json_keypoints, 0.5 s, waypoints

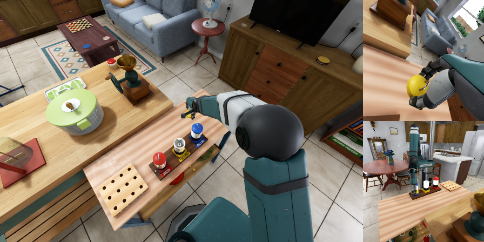R 343 575 127, 2 2 -100, 46 89 3, 49, tips 15 11 124, 24 75 126, 7 77 125. Base. Head 50 57. Camera -15 227 805, 35 42 -84, 77 -64 0
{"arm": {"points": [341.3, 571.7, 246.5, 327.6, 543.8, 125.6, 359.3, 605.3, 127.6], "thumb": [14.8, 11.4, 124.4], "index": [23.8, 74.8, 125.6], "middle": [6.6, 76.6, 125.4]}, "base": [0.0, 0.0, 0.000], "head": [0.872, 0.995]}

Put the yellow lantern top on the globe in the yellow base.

{"arm": {"points": [220.9, 505.6, 286.6, 212.4, 481.5, 166.2, 230.7, 532.8, 167.0], "thumb": [15.8, 26.0, 123.2], "index": [22.9, 66.9, 124.5], "middle": [6.6, 69.8, 124.0]}, "base": [-0.2, 0.0, 0.001]}
